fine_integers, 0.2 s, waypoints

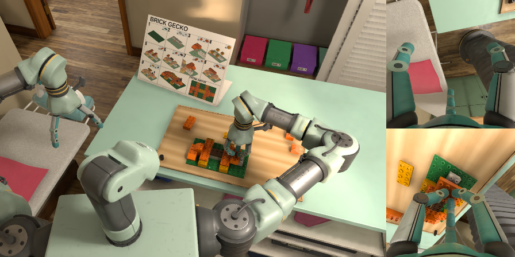R 431 -325 77, 0 0 -100, -93 36 0, 10, tips 0 -13 147, 10 6 147, -13 8 147. L 451 218 235, 0 0 -100, 0 -100 0, 142, tips 0 82 147, 71 -41 147, -71 -41 147. Base. Camera -209 -106 970, 65 -6 -76, -7 -100 2
43091,-32545,7730,17729,-25871,7,1042,0,-1317,14673,971,551,14701,-1324,765,14671,45063,21800,23465,-31400,-5,31,14210,0,8201,14657,7108,-4104,14653,-7109,-4104,14653,0,0,0

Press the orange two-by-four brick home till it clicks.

43074,-32535,7735,17732,-25869,6,68,0,-864,14695,471,251,14701,-824,465,14671,45040,21804,23475,-31408,-6,29,14210,0,8202,14656,7110,-4105,14652,-7110,-4105,14652,1,0,0
